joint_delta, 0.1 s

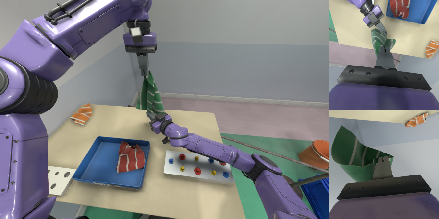R joints 53 28 111 117 -162 -51 69, 524 103 976, 71 68 -18, -69 72 0, 2. L joints 133 13 73 54 5 -144 95, 531 101 1208, -1 0 -100, 5 100 0, 2. Torso joints 676. Base. Head 3 44. Camera 132 4 1396, 72 4 -70, 5 -100 0

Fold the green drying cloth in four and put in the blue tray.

R500500500500500500500498 L500500500500500500499498 B500500500
